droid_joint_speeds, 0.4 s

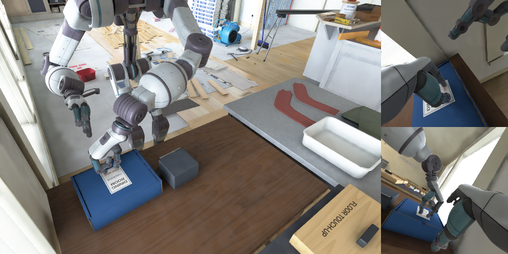R joints -17 25 22 136 -1 -26 34, 494 -434 168, 69 -12 -72, 70 -13 70, 85, tips 21 -13 152, 22 129 153, 9 54 93. L joints 90 -10 -90 59 84 -51 -23, 648 -414 95, 0 4 -100, -4 100 5, 10, tips 22 -36 153, 23 -79 155, 9 -54 93. Torso joints 508. Base. Camera 1277 -516 736, -64 47 -61, 58 82 3

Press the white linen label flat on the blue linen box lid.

[0.00, 0.00, 0.00, 0.00, 0.00, 0.00, 0.00, 0.29, 0.000, 0.000, 0.000, 0.000, 0.000, 0.000, 0.000, 0.000, 0.000, 0.00, -0.04, 0.04, -0.12, 0.04, -0.03, -0.11, 0.87, 0.000, 0.000, 0.000, 0.000, -0.003, 0.001, 0.000, 0.000, 0.000, 0.000, 0.000, 0.000, 0.000]
